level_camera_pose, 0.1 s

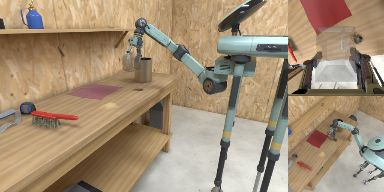R -82 199 1281, -25 94 -22, 71 33 62, 79. Camera 1345, 0 35 94, 100 1 0
R479550570475594478571533562079

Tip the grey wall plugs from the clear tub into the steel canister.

R481546578473591468576541551071
